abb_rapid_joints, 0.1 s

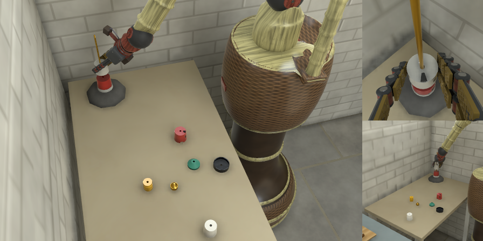R joints 1 -4 85 66 -100 26 -49, 654 -128 157, 54 -44 -72, -63 -77 0, 49. Torso joints 319. Camera 575 983 1086, -13 -64 -76, -98 20 1
MoveAbsJ [0.9,-3.7,85.1,66.0,-99.8,25.9,-49.4], vmax, fine, tool0;
g_MoveTo 49.4;
Set_torso [319.4];

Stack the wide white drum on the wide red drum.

MoveAbsJ [0.9,0.3,84.5,65.4,-105.6,26.5,-42.9], vmax, fine, tool0;
g_MoveTo 40.2;
